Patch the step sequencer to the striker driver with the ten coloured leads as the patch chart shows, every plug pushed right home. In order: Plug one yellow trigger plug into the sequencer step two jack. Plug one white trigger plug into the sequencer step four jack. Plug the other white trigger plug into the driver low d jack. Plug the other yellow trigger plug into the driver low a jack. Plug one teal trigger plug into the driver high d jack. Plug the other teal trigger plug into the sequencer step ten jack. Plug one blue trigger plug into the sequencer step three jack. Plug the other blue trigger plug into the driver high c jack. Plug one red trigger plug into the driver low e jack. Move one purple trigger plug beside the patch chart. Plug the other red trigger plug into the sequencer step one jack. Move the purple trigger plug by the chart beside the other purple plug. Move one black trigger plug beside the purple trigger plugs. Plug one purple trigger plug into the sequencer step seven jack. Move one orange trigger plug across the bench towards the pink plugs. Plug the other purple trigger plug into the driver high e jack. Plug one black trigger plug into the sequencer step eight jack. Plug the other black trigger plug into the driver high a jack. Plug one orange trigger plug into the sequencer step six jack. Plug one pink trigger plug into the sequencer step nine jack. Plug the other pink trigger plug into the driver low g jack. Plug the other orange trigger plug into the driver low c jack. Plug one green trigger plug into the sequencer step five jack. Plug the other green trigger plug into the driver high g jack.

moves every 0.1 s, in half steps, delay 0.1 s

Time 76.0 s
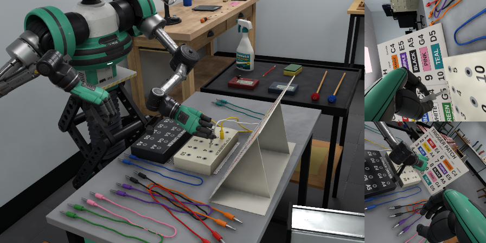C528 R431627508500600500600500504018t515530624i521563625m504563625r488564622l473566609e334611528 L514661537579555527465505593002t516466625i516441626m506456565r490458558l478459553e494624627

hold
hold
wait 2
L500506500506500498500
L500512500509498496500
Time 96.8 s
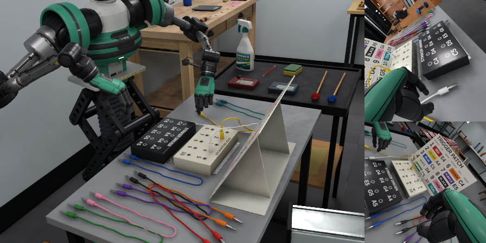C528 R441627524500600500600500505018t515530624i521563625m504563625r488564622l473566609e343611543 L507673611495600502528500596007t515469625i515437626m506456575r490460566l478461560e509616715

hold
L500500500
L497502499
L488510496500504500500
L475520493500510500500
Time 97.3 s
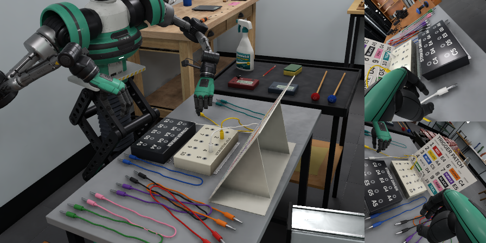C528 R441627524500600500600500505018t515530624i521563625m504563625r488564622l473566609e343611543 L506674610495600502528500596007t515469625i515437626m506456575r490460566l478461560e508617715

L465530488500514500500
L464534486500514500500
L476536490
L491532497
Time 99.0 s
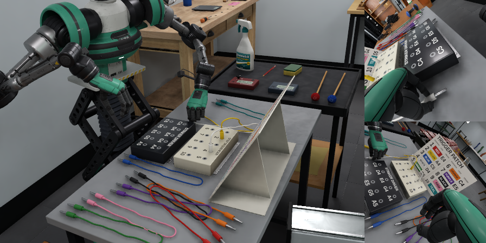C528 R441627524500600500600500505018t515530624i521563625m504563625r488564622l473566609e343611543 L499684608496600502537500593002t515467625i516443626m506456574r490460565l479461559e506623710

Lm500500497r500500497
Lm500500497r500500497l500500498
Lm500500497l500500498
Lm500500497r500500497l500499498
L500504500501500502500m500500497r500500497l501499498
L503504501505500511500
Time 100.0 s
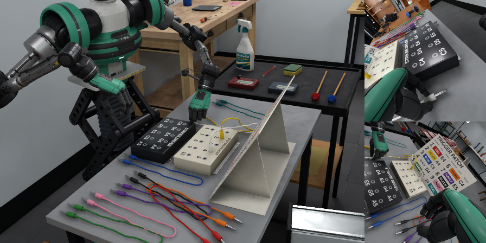C528 R441627524500600500600500505018t515530624i521563625m504563625r488564622l473566609e343611543 L500684608480598508537500593002t515466624i516443625m506456565r491459558l479459552e507625705

L509506496514500539500
L508506497514500539500
L508508497516500538500t501484495r500499499
L508508497516500538500
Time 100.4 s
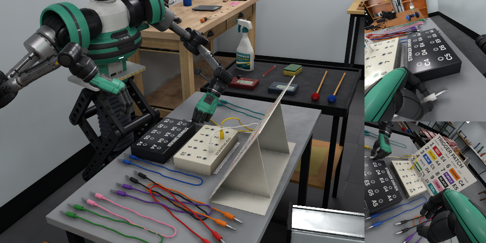C528 R441627524500600500600500505018t515530624i521563625m504563625r488564622l473566609e343611543 L501684607455588518537500593002t516466624i516443625m506455563r490459557l478458551e508629696

L508508497515500536500
L506508498513500533500
L506508498509500528500
L504506499507500517500
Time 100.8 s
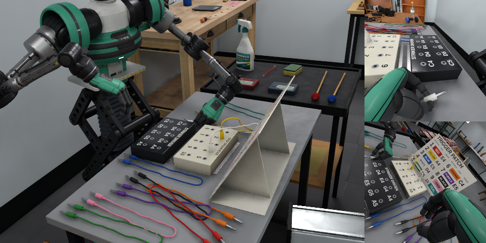C528 R441627524500600500600500505018t515530624i521563625m504563625r488564622l473566609e343611543 L501685607438574525537500593002t516466624i516443625m506455563r490458556l478458551e508631689

hold
L501502502
hold
hold
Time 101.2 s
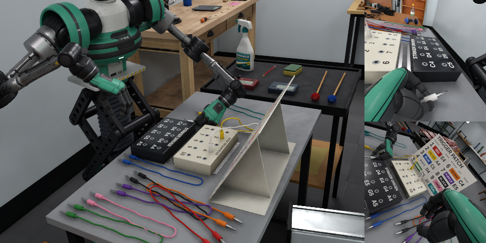C528 R441627524500600500600500505018t515530624i521563625m504563625r488564622l473566609e343611543 L501685607432568527537500593002t517466624i516443625m506455563r490458556l478458551e508631685

L501498502
L501490502t499484495r500499500
L501476502
L502458499499502498500e513484513
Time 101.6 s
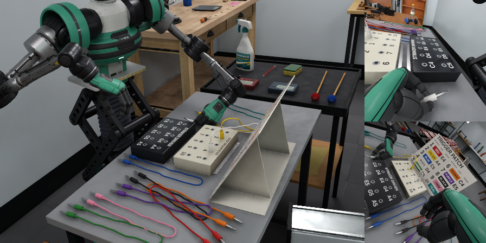C528 R441627524500600500600500505018t515530624i521563625m504563625r488564622l473566609e343611543 L501684607432568527537500593002t515466624i516443625m506455563r490458556l478458551e508631686

L497446495496506491500
L494438492493510483500
L490436490489514476500
L489436488485514471500
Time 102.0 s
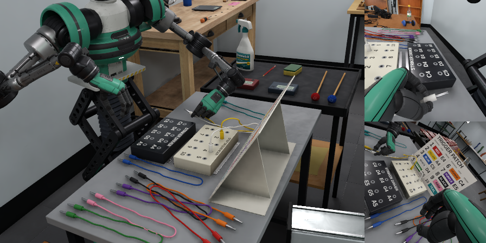C528 R441627524500600500600500505018t515530624i521563625m504563625r488564622l473566609e343611543 L501673606440575528542500591002t514466624i516443625m506455563r490457556l478458551e511628689

L487438487485516471500
L488438489485516471500
L488438489484516472500
L488440489481516472500
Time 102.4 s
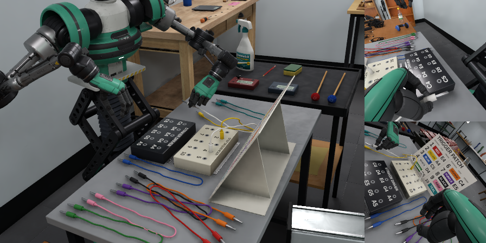C528 R441627524500600500600500505018t515530624i521563625m504563625r488564622l473566609e343611543 L499661603460589525552499586002t514466624i516443625m506455563r490457556l478458551e514623691

L488446486481518472500
L485454486482516474500
L483468482480516475500
L484484480477516474500
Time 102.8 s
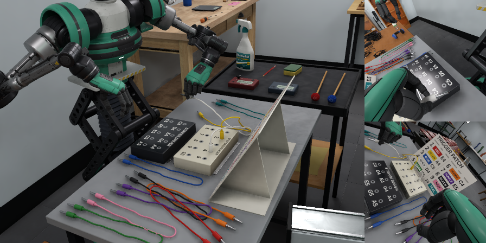C528 R441627524500600500600500505018t515530624i521563625m504563625r488564622l473566609e343611543 L497650600481597515562500579002t514466624i516443625m506455563r490457556l478458551e516620691

L484492480477516474500
L482494481477516477500
L482494481477516477500
L482494481476516475500t503484495
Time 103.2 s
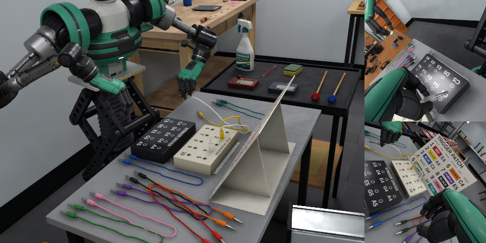C528 R441627524500600500600500505018t515530624i521563625m504563625r488564622l473566609e343611543 L494649595502600498572500570002t514466624i516443625m506455563r490457556l478458551e516620691

L484494480474516476500
L484496480473516478500
L484496480474516479500
L485496481474518479500
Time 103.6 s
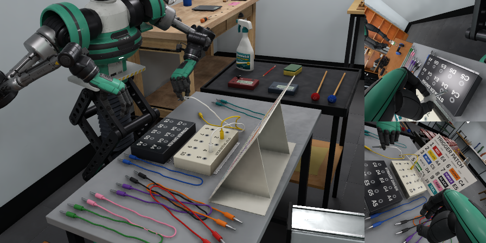C528 R441627524500600500600500505018t515530624i521563625m504563625r488564622l473566609e343611543 L491648590515597481578500562002t515466625i516443625m506455563r490457556l478458551e516621692

L485496481472518480500
L485496481470516482500
L484496480470516482500
L485498481470516482500
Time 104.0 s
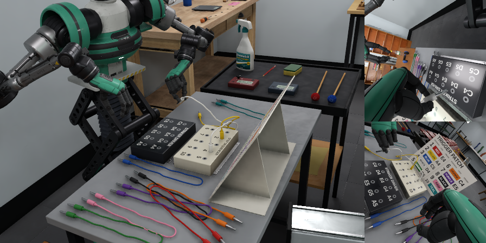C528 R441627524500600500600500505018t515530624i521563625m504563625r488564622l473566609e343611543 L489647585524588460585500552002t516467625i516443625m506455563r490457556l478458551e514622694

L486500480470516484500
L488504482469516487500
L490522485471516486500
L492540491472514488500
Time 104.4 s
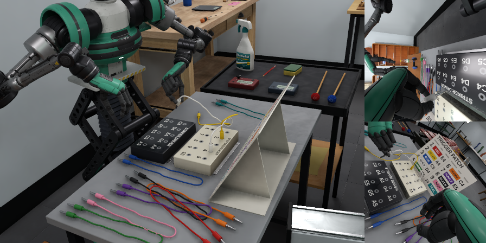C528 R441627524500600500600500505018t515530624i521563625m504563625r488564622l473566609e343611543 L486647581527574439591501542002t516467625i516443625m506455563r490457556l478458551e512624697

L495542493479510490500
L498534497484508494500
L500520500
hold
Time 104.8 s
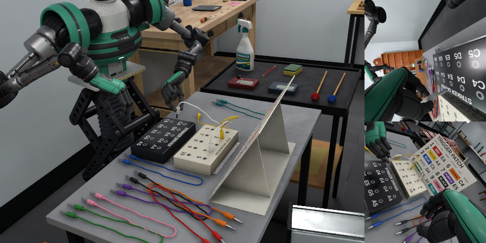C528 R441627524500600500600500505018t515530624i521563625m504563625r488564622l473566609e343611543 L485654579527563427594501535002t516466625i516443625m506455563r490457556l478458551e509625702

hold
Lt500484495
L499500498499500498500
L499502498493500497500
L499504498487500495500
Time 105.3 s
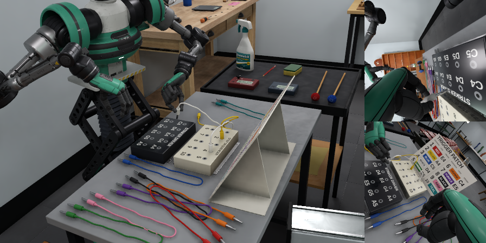C528 R441627524500600500600500505018t515530624i521563625m504563625r488564622l473566609e343611543 L485655579527563427594500535002t516466625i516443625m506455563r490457556l478458551e508625703

L502508499480500492500
L501510497476500490500
L501516497480500492500
L499522498485500496500
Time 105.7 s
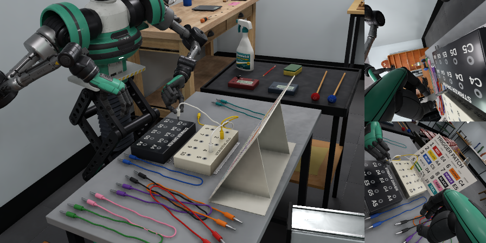C528 R441627524500600500600500505018t515530624i521563625m504563625r488564622l473566609e343611543 L485656578529552420594500534002t516466625i516443625m506455563r490457556l478458551e506626706

L500526500
L500524500
L500512500
L500504500
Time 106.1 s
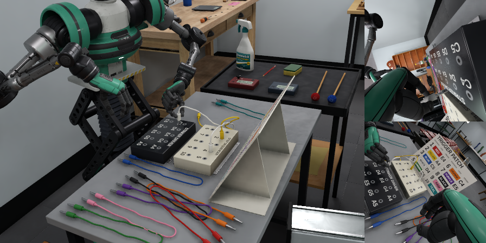C528 R441627524500600500600500505018t515530624i521563625m504563625r488564622l473566609e343611543 L485660578530546416594501534002t516466625i516443625m506455563r490457556l478458551e506626707

hold
hold
hold
hold
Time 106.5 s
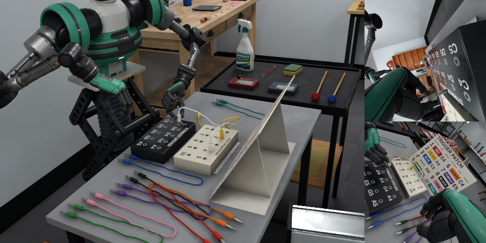C528 R441627524500600500600500505018t515530624i521563625m504563625r488564622l473566609e343611543 L485661578530546416594501534002t516466625i516443625m506455563r490457556l478458551e506626707

hold
hold
L498506501497500502500
L499512503493500505500
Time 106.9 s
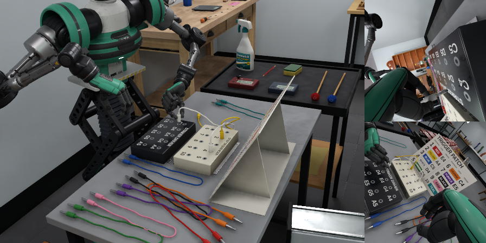C528 R441627524500600500600500505018t515530624i521563625m504563625r488564622l473566609e343611543 L485661578530546416594501534002t516466625i516443625m506455563r490457556l478458551e506626707

L502516503
L501516502e506494498
L500514500
L500510500
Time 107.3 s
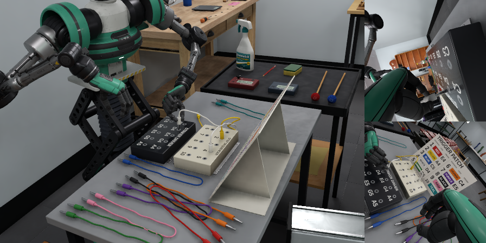C528 R441627524500600500600500505018t515530624i521563625m504563625r488564622l473566609e343611543 L485664578529544415594504534002t515466625i516443625m506455563r490457556l478458551e506625707

hold
L499506503500500500500
hold
L501504502
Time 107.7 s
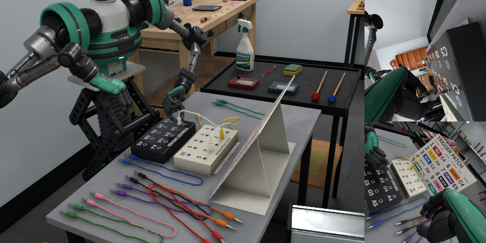C528 R441627524500600500600500505018t515530624i521563625m504563625r488564622l473566609e343611543 L485665578529543415594504534002t514466624i516443625m506455563r490457556l478458551e507625706

hold
L500500500
L500496500504500502500
L501490497512500504500
L503484493518500505500
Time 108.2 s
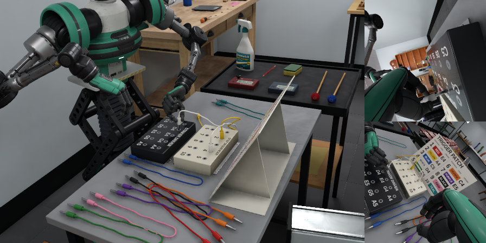C528 R441627524500600500600500505018t515530624i521563625m504563625r488564622l473566609e343611543 L485664578529545416594504535002t515466624i516443625m506455563r490457556l478458551e507625706

L503482491523500506500
L503484491529502507500
L505482489532502507500
L505484489530500509500
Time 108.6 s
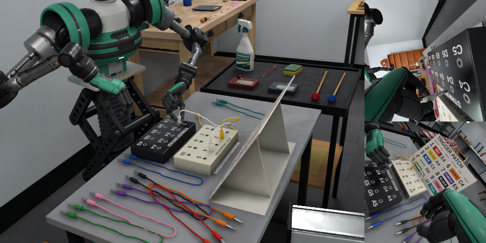C528 R441627524500600500600500505018t515530624i521563625m504563625r488564622l473566609e343611543 L486662577527558423594502535002t515466625i516443625m506455563r490457556l478458551e508626702

L504486492523500506500
L502490496517500503500
L501494497508500502500
hold
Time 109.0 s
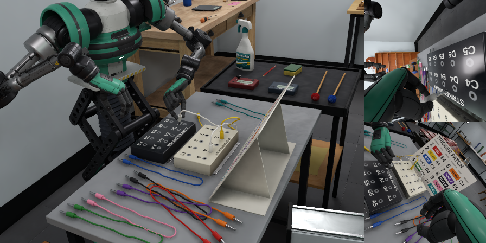C528 R441627524500600500600500505018t515530624i521563625m504563625r488564622l473566609e343611543 L486660575524572435594500535002t515466625i516443625m506455563r490457556l478458551e511626694

hold
hold
hold
hold
hold
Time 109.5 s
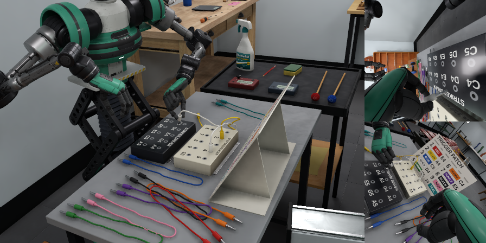C528 R441627524500600500600500505018t515530624i521563625m504563625r488564622l473566609e343611543 L486660575524573436594500535002t515466625i516443625m506455563r490457556l478458551e511626694

hold
L497502507492500498500
L495506511482500495500
L495508513475500493500
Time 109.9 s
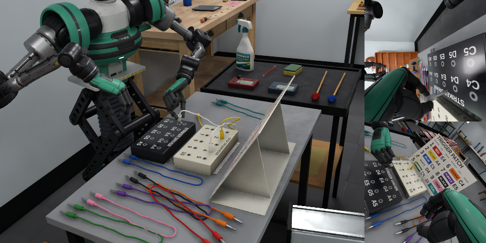C528 R441627524500600500600500505018t515530624i521563625m504563625r488564622l473566609e343611543 L486660576524570433594501535002t515466625i516443625m506455563r490457556l478458551e511626695

L496510515473500489500
L496514512480500492500
L497520507489500495500
L498520501496500498500
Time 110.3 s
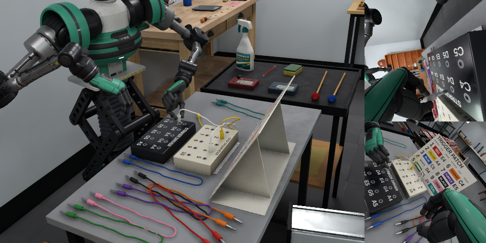C528 R441627524500600500600500505018t515530624i521563625m504563625r488564622l473566609e343611543 L485662578528557423594501535002t515466625i516443625m506455563r490457556l478458551e508625703

L497516499
L500510500
L500506500
L500504500
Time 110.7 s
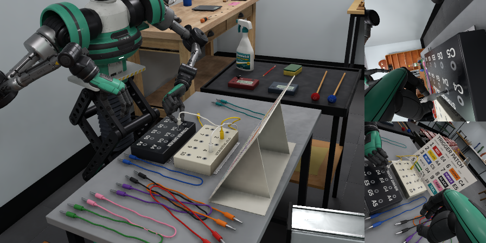C528 R441627524500600500600500505018t515530624i521563625m504563625r488564622l473566609e343611543 L485665578528556422594501535002t515466624i516443625m506455563r490457556l478458551e507626704

hold
hold
L502496503
L503490505499500503500
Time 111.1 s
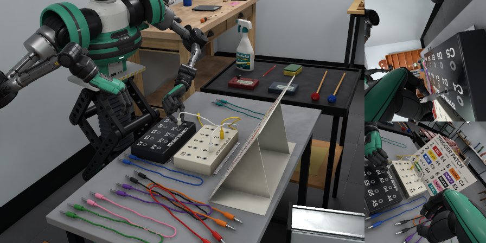C528 R441627524500600500600500505018t515530624i521563625m504563625r488564622l473566609e343611543 L485665578528556422594501535002t515466624i516443625m506455563r490457556l478458551e507626704

L502494503
L501502502
L501508502
L501508502
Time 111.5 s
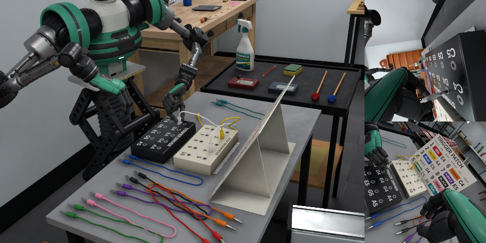C528 R441627524500600500600500505018t515530624i521563625m504563625r488564622l473566609e343611543 L485665578528556422594502535002t515466624i516443625m506455563r490457556l478458551e508625704

hold
L498506501
hold
hold
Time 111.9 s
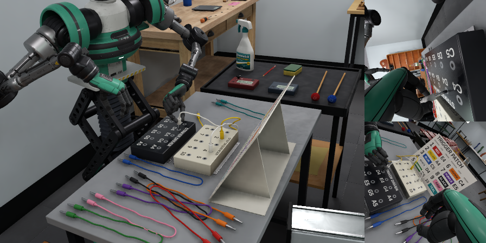C528 R441627524500600500600500505018t515530624i521563625m504563625r488564622l473566609e343611543 L485665578528556422594502535002t514466624i516443625m506455563r490457556l478458551e507625704

L500500500
L499496498502500499500
L499500496
L500506493
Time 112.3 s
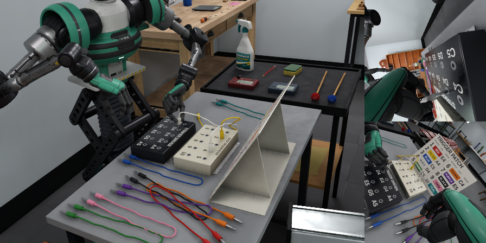C528 R441627524500600500600500505018t515530624i521563625m504563625r488564622l473566609e343611543 L485665578528556422594502535002t515466624i516443625m506455563r490457556l478458551e507626704

L499510496
L500510500
hold
hold
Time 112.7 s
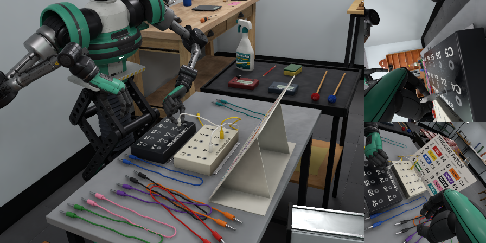C528 R441627524500600500600500505018t515530624i521563625m504563625r488564622l473566609e343611543 L485666577528556422594502535002t514466624i516443625m506455563r490457556l478458551e507626703

Lt503485496i503516494
L500504500
hold
L498496501
